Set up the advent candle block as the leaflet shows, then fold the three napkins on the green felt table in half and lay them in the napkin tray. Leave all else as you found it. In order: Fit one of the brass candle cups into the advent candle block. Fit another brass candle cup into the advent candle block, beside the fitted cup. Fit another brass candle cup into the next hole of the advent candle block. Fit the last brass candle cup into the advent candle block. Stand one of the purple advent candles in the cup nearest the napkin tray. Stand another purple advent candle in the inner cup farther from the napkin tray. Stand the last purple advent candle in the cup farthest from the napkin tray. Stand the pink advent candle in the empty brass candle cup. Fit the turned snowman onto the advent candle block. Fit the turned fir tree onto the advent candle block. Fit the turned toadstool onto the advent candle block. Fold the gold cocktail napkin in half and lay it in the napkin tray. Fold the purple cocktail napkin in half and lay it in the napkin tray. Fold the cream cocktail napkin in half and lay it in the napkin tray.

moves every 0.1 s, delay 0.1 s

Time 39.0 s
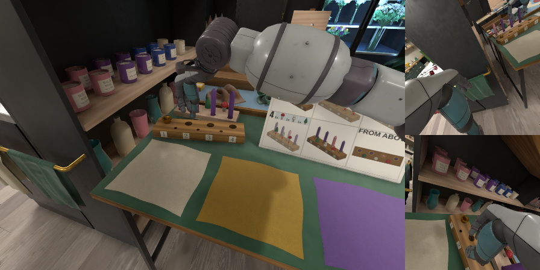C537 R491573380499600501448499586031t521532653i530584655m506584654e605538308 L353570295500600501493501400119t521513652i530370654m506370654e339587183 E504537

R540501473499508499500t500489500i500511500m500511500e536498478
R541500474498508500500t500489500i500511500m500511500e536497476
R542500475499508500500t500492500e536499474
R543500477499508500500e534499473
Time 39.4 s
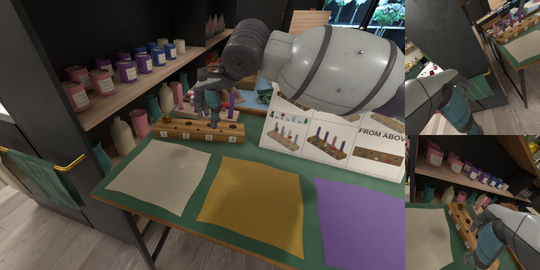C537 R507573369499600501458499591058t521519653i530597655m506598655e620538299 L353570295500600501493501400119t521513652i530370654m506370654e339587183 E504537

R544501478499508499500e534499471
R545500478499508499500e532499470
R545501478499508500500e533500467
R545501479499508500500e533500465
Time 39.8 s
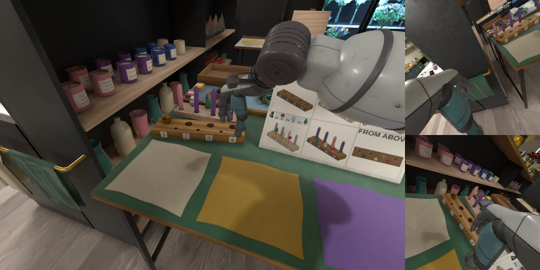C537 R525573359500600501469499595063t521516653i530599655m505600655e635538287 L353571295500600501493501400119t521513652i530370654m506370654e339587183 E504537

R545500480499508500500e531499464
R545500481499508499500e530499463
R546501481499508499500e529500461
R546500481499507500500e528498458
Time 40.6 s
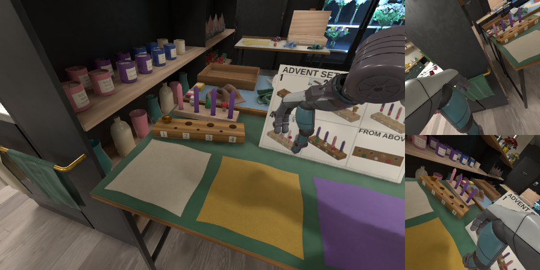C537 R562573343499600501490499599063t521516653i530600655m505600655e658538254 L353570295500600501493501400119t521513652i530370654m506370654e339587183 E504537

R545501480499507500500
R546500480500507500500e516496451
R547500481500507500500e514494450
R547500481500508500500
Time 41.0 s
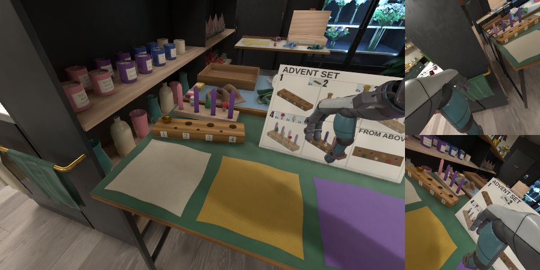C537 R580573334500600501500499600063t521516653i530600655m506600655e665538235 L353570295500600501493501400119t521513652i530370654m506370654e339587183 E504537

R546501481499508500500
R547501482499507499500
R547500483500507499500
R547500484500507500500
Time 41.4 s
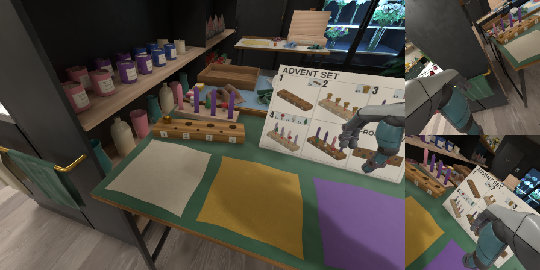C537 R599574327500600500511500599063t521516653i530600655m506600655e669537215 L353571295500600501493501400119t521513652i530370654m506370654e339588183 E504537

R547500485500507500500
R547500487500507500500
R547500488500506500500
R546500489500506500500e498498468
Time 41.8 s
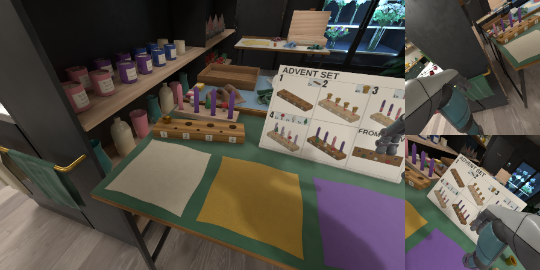C537 R618574321500600501520500598063t521516653i530600655m506600655e670535197 L353571295500600501493501400119t521513652i530370654m506370654e339588183 E504537

R546500491500506499500e498501473
R545500493500506499500
R546500495500506500500
R548501497499506500500
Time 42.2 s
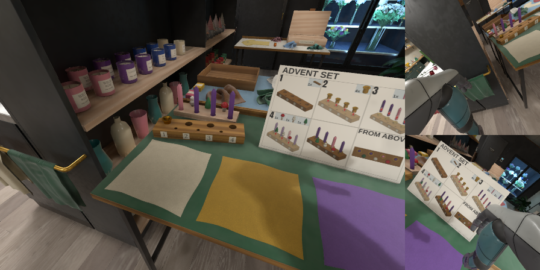C537 R636574317500600500528500596063t521516653i530600655m506600655e669535185 L353571295500600501493501400119t521513652i530370654m506370654e339588183 E504537

R550502499500506500500
R552503502500505499500
R554504504500505499500
R552505508500505499500e501504503
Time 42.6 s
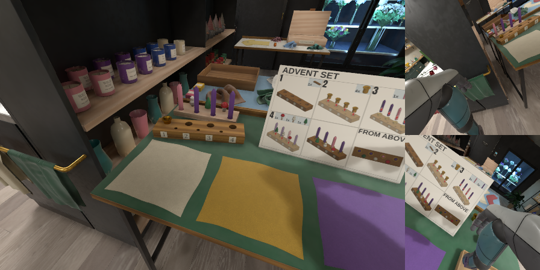C537 R657575317500600500535500594063t521516653i530600655m506600655e668534179 L353571295500600501493501400119t521513652i530370654m506370654e339588183 E504537

R548506512500504500500
R541508518501503499500
R534511522
R526515523500501499500
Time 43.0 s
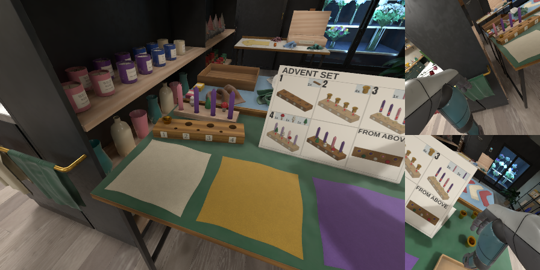C537 R674577321499600500540501592063t521516653i530600655m506600655e668535182 L353571296500600501493501400119t521513652i530370654m506370654e339588183 E504537

R521518522
R515519518
R511516513
R505509506
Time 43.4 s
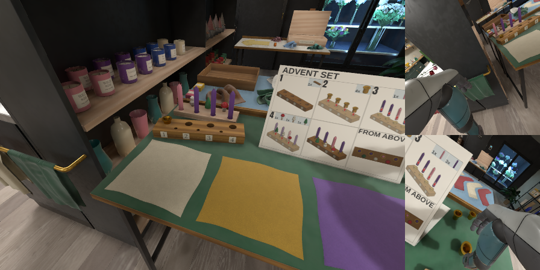C537 R684584329499600499541501591063t521516653i530600655m506600655e669535191 L353571295500600501493501400119t521513652i530370654m506370654e339588183 E504537

hold
R500499500
hold
Rm500499500
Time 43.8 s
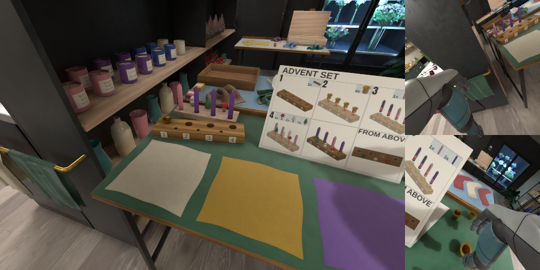C537 R685586331500600500541500591063t521516653i530600655m506600655e669536192 L353571296500600501493501400119t521513652i530370654m506370654e339588183 E504537

R500502499
R501505498t500501500i500499500
R502510497
R503514497
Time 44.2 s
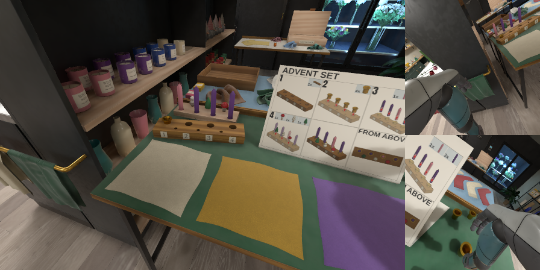C537 R685587330500600500541500591063t521517653i530599655m506599655e669536192 L353571296500600501493501400119t521513652i530370654m506370654e339588183 E504537

R502517497t500502500i500499500m500499500
R501517498t500506500i500497500m500498500
R500518499t500501500i500499500m500499500
R500517500t500504500i500497500m500498500
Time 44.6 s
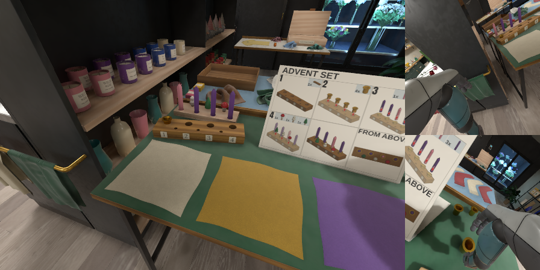C537 R686594329500600500541500591057t521520653i530597655m506598655e669536191 L353571296500600501493501400119t521513652i530370654m506370654e339588183 E504537

R500515500t500499500i500499500
R500511500
R500506500t500499500
hold
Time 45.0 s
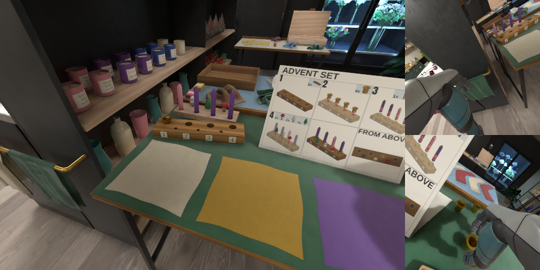C537 R686599329500600500541500591056t521520653i530596655m506597655e669536191 L353571295500600501493501400119t521513652i530370654m506370654e339588183 E504537

hold
R500500500i500499500
Rt500504500i500496500m500496500
Rt500507500i500492500m500493500
Rt500510500i500490500m500490500
Rt500510500i500495500m500495500
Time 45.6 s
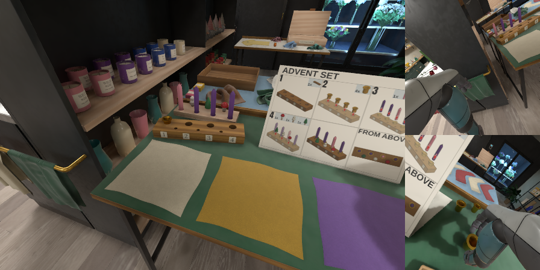C537 R686600329500600500541500591046t521524653i530590655m506591655e669536191 L353571295500600501493501400119t521513652i530370654m506370654e339588183 E504537

Rt500503500i500495500m500495500
Rt500503500m500496500
Rt500502499i500496499m500499499
Rt501510498i500494498m500498499
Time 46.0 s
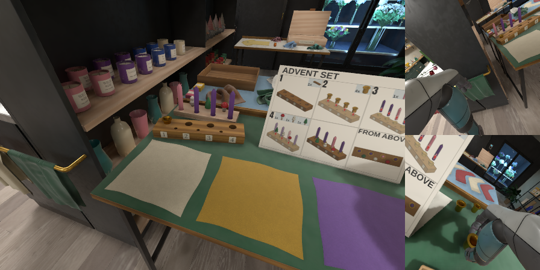C537 R686600329500600500541500591035t521530653i530585655m506585655e669536191 L353571295500600501493501400119t521513652i530370654m506370654e339588183 E504537

Rt501510498
Rm500497499
Ri499496500m500496499
hold
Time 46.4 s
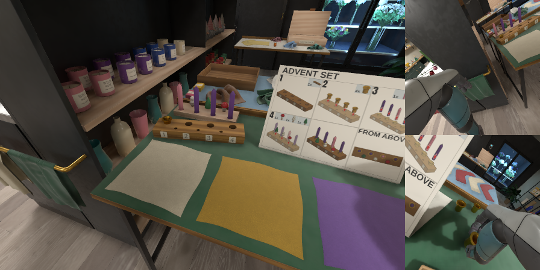C537 R686600329500600500541500591026t522537652i530581653m506584654e669536191 L353571295500600501493501400119t521513652i530370654m506370654e339588183 E504537

Ri500496500m500497500
Rt500503500
Rt499502500
Rt499503500
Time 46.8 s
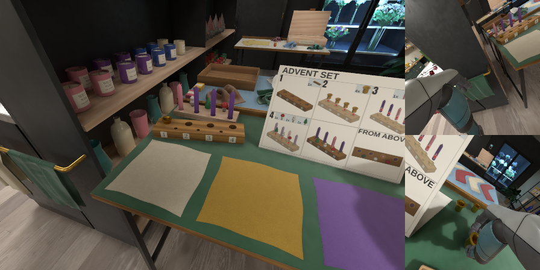C537 R686600329500600500541500591025t522536652i530580654m506582654e669536191 L353571295500600501493501400119t521513652i530370654m506370654e339588183 E504537

Rt500510497i500493498m500497499
Rt501516496i499490498m501495499
Rt502515496i499490497
Rt502515496i499489497m500494498
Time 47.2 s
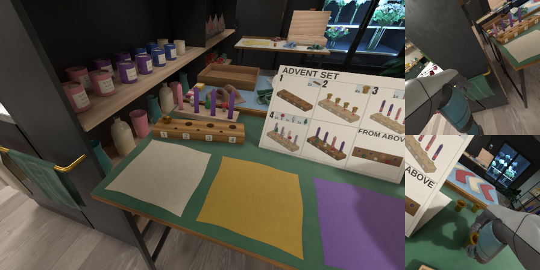C537 R686600329500600500541500591022t521538652i530579654m506581654e669536191 L353571295500600501493501400119t521513652i530370654m506370654e339588183 E504537

hold
Rm500494498
hold
R500493500
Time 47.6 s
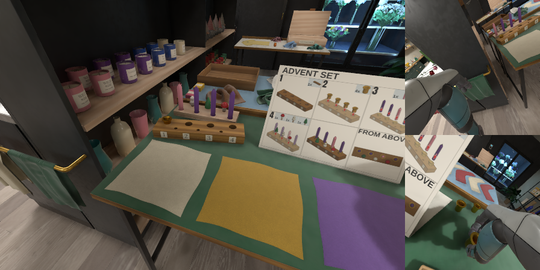C537 R686600329500600500541500591021t521538652i530579654m505580654e669536191 L353571295500600501493501400119t521513652i530370654m506370654e339588183 E504537

R500481500
R499469500
R497463499
R487462493500498500500
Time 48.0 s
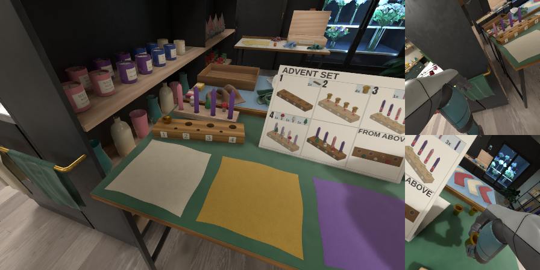C537 R686591329500600500541500591021t521538652i530579654m505580654e669535191 L353571295500600501493501400119t521513652i530370654m506370654e339588183 E504537

R474463485500495500500e499500484
R462468479500494500500t502514496i500490497e498502480
R454476477500494500500e497500480
R450486481499494500500
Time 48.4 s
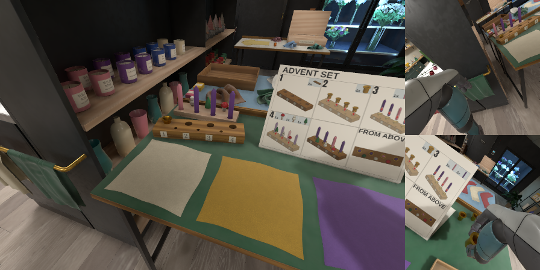C537 R675577323501600501535499594021t521538652i530579654m505580654e669535185 L353571295500600501493501400119t521513652i530370654m506370654e339587183 E504537

R449493486499495501500
R447497492499496501500
R445499495500497501500
R444499498500497501500
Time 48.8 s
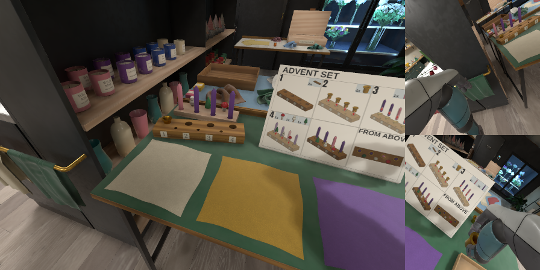C537 R654574318501600500529500596021t521538652i530578654m505580654e668534181 L353571295500600501493501400119t521513652i530370654m506370654e339587183 E504537

R444499501499496501500
R445500504499495501500
R447500507500495501500
R448500508500495500500
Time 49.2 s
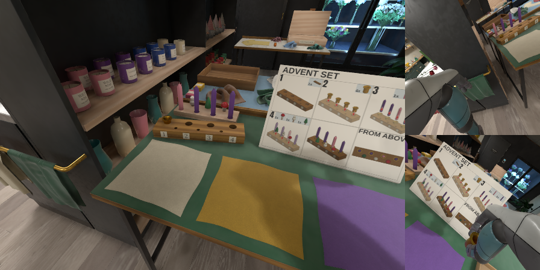C537 R631574319501600500524500597021t521538652i530578654m506580654e669534186 L353571295500600501493500400119t521513652i530370654m506370654e339587183 E504537

R448500510500494500500
R448500512500493501500
R448500513499492501500
R447499514499491500500e498503546 Le500499500
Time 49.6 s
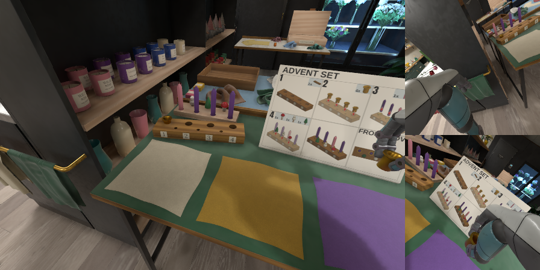C537 R610574324500600500515500599021t521538652i530578654m506580654e670535200 L353571295500600500493500400119t521513652i530370654m506370654e339587183 E504537

R447499516500491500500e497501547
R447499517500491500500
R448501518500491501500
R449500520500491501500
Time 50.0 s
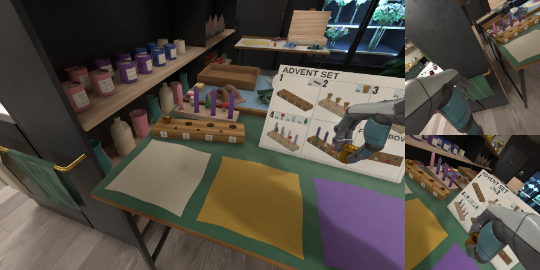C537 R589574330501600500503500600021t521538652i530578654m506580654e669536220 L353571295500600500493500400119t521513652i530370654m506370654e339587183 E504537

R450500521500491501500
R450500522500490500500e483501553
R452500523501490500500e481500550
R453499524501491500500e479500549
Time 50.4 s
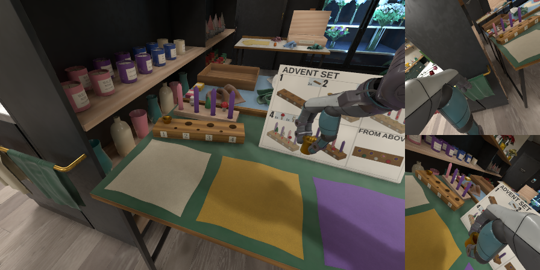C537 R571574338500600499491501600021t521538652i530578654m506580654e663538241 L353570295500600500493500400119t521513652i530370654m506370654e339587183 E504537

R453499525501491500500e477501548
R453500526501490500500e473501548
R452500527502489500500e474502544
R451501528503488500500e470503544
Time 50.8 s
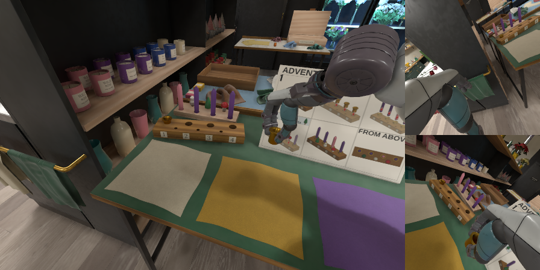C537 R549574350501600500476500597021t521538652i530578654m506580654e654538262 L353571295500600500493500400119t521513652i530370654m506370654e339587183 E504537

R451501529504488499500e468503543
R451501529504487499500e469503539
R451502529504487499500e466503538
R452503529504488499500t502513497e465503536
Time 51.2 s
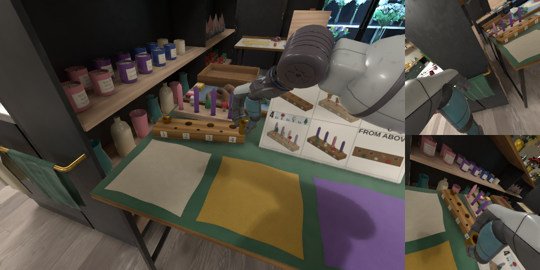C537 R529574362502600504459497591021t521538652i530578654m506580654e641539279 L353571295500600500493500400119t521513652i530370654m506370654e339587183 E504537

R453504530504489499500e466503533
R455504530504490500500
R456503530504490500500
R459504530504492499500
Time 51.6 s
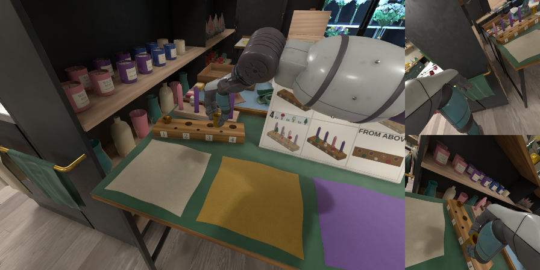C537 R511576374502600509446494584021t522538652i530578654m506580654e627540294 L353571295500600500493500400119t521513652i530370654m506370654e339587183 E504537

R461505530503493500500t501513497i499491498e463502525
R464507529502496500500t501512497e465501522
R467509529502497500500i500492498e467503519
R473515527e470508516
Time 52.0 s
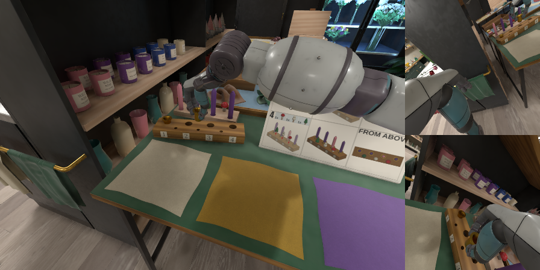C537 R495578387502599512439492579021t522537652i530578654m506579654e612541304 L353571295500600500493500400119t521513652i530370654m506370654e339587183 E504537

R480523527e475512512
R488527523t501511497i499493498e483514507
R493524519t501510498
R497515511
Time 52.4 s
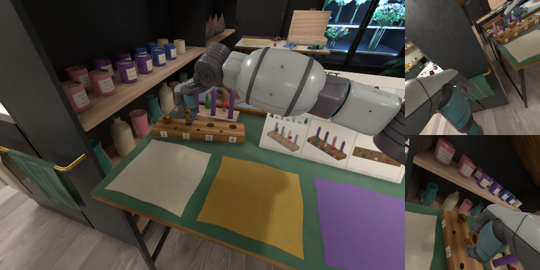C537 R487586396502599512438492578021t522537652i530578654m506579654e600545310 L353571295500600501493501400119t521513652i530370654m506370654e339587183 E504537

hold
hold
R501499500
Ri500494498m501496498
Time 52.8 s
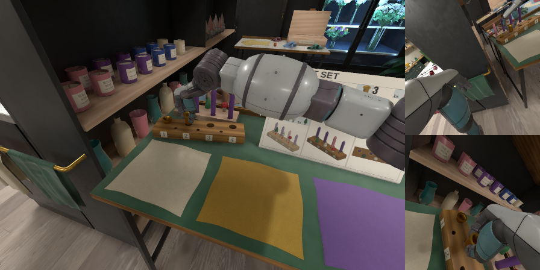C537 R486590399502599513438491578022t522537653i530578654m506579654e598547311 L353571295500600501493501400119t521513652i530370654m506370654e339587183 E504537

Rt501510497
Rt501510498
hold
R501500500t501511497i500493498
Rt501512497m500495498
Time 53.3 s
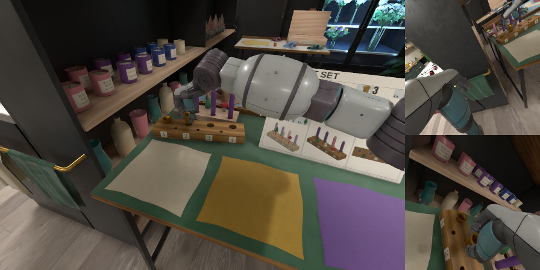C537 R486590399502599513438491578022t522537653i530578654m506580653e599547311 L353571295500600501493501400119t521513652i530370654m506370654e339587183 E504537

hold
hold
R499501501
R499502501
R499503501
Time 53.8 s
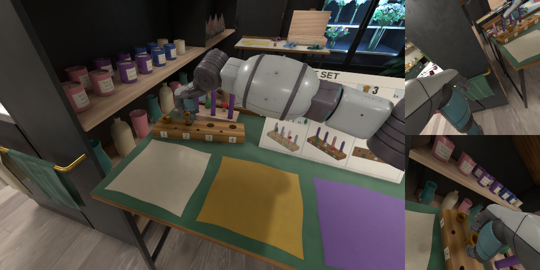C537 R487590399502599513438491578021t522537653i531578654m506580653e599547311 L353571295500600501493501400119t521513652i530370654m506370654e339587183 E504537

R499503501
hold
hold
hold
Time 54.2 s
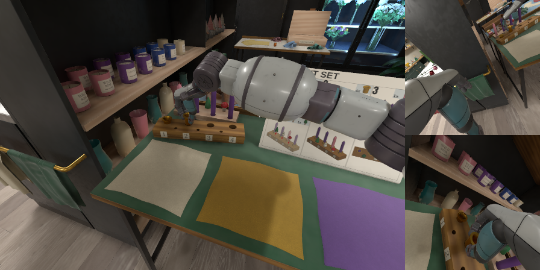C537 R486592399502599513438491578021t522537653i531578654m506580653e598548311 L353571295500600501493501400119t521513652i530370654m506370654e339587183 E504537

R500500500
R500501500
R500503500
R500504500
R500504500
R500504500
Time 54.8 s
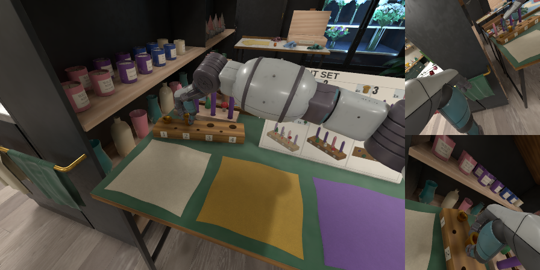C537 R486592400502599513438491578021t522537653i531578654m506580653e598549311 L353571295500600501493501400119t521513652i530370654m506370654e339587183 E504537

R500505500
R500505500
hold
R500502500
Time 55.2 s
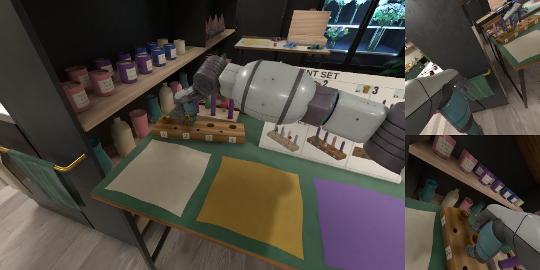C537 R486594400502599513438491578021t522537653i531578654m506580653e598550311 L353571295500600501493501400119t521513652i530370654m506370654e339587183 E504537

hold
hold
R500499500
R500498500
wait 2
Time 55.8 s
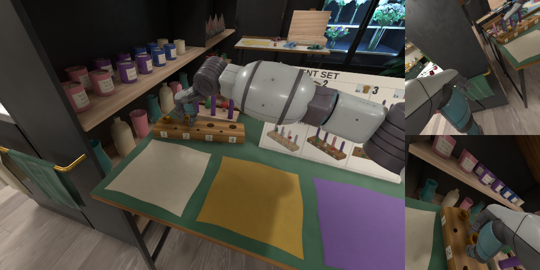C537 R486594400502599513438491578021t522537653i531578654m506580653e598550311 L353571295500600501493501400119t521513652i530370654m506370654e339587182 E504537

hold
Rt501508498i499495499m500496499
Rt500503500i500498500m500499500
Rt500499500i500501500m500501500
hold
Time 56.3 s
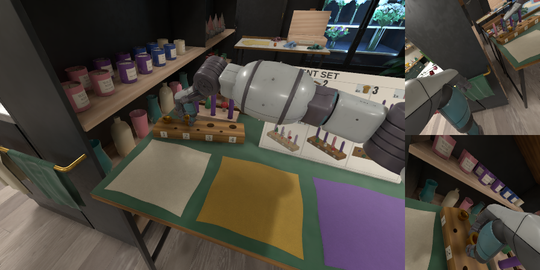C537 R486594400502599513438491578022t522537653i530579654m506580653e598550311 L353571295500600501493501400119t521513652i530370654m506370654e339587183 E504537

Rm500501500
Rt500499500i500501500m500501500
Rt500497500i500503500m500503500
Rt500492500i500508500m500508500
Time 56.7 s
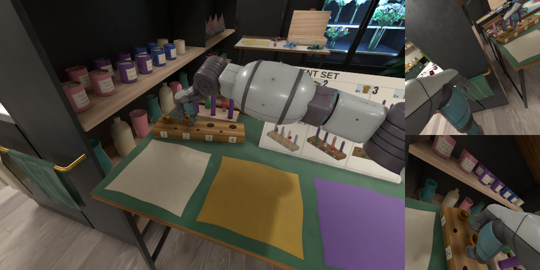C537 R486594400502599513438491578025t521535653i531580654m506581654e598550311 L353571295500600501493501400119t521513652i530370654m506370654e339587183 E504537

Rt500487500i500511500m500512500
Rt500484499i499511500m500513500
Rt500491500m500508500
Rt500498500i500504500m500502500
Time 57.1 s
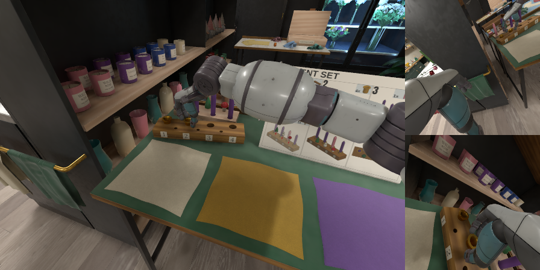C537 R486594400502599513438491578050t521523653i530591654m506593654e598550311 L353571295500600501493501400119t521513652i530370654m506370654e339587183 E504537

Rm500499501
Ri500501500
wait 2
R500489500
R500479500e501485501
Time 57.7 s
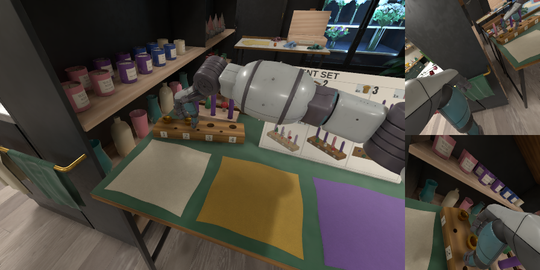C537 R486594400502599513438491578055t521520653i530595654m506595655e598550311 L353571295500600501493501400119t521513652i530370654m506370654e339587183 E504537

R500470500e501482501
R501471498t500499500i500501500m500501499e499484502
R506474493499502500500e506488498
R513479487497504501500i500501500m500501500e513489495
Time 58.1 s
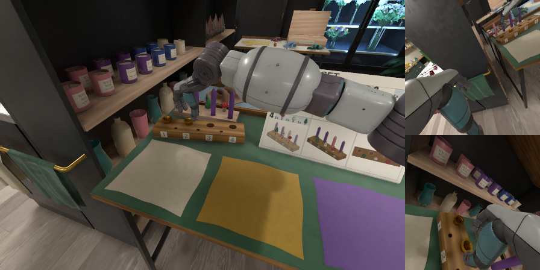C537 R486586400502599513438491578055t521520653i530595654m506595655e598544311 L353571295500600501493501400119t521513652i530370654m506370654e339587183 E504537

R523483478495506501500e522492490
R531486470494507501500t500499500i500502500m500501500e532492484
R536488464494508501500m500501500e537493480
R540491462494509502500t500498500m500502500e538494478
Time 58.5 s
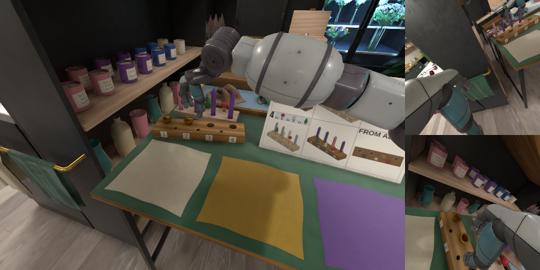C537 R494577391501600508444494583057t521520653i530596654m506597654e606540307 L353571295500600501493501400119t521513652i530370654m506370654e339587182 E504537

R540494462495509501500e538496476
R539496464495509501500e538497474
R537498467497508500500e535498474
R536500471498508500500e531498475
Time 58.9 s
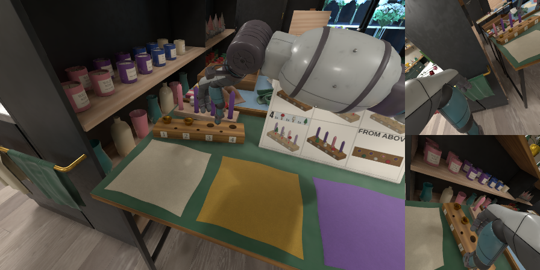C537 R510574375500600502455498589060t521518653i530598654m506598654e622539297 L353571295500600501493501400119t521513652i530370654m506370654e339587183 E504537

R536501473499508499500
R537500474499508500500
R538500475499508500500
R539501477499508500500
